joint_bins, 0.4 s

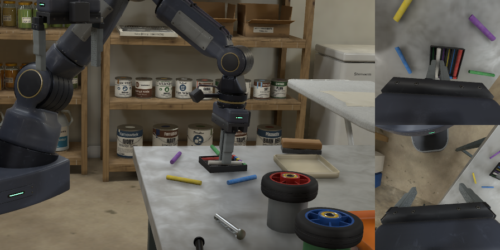R joints -69 35 -31 71 2 92 40, 370 75 265, 0 0 -100, 0 100 0, 110. L joints 23 26 -8 88 -14 59 40, 437 451 28, -2 -5 -100, -90 45 0, 9. Torso joints 456. Camera 1371 -571 430, -70 67 -23, 69 73 4

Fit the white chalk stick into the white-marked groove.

128 128 128 128 128 128 128 255 124 127 125 135 121 117 134 17 128
